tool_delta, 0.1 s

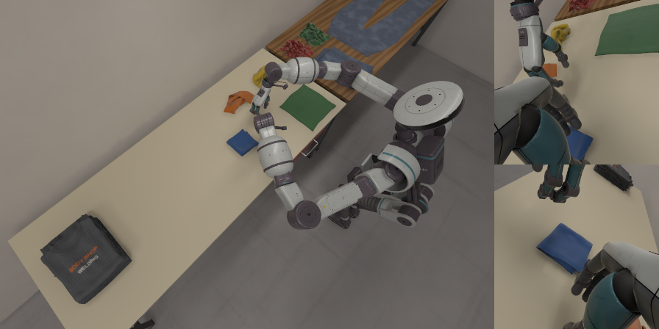R 116 1253 967, 10 99 8, -74 13 -66, 43, tips 21 26 153, 30 90 154, 6 90 155. L 117 1191 734, 1 98 -18, 3 -18 -98, 49, tips 21 -24 153, 30 -92 154, 6 -93 154. Base. Camera 2178, 2 90 43, 100 -2 0

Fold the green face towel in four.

R500500500500500500499t500500500m500500500 L500500500500500500501t500500500i500500500m500499500 B503474500
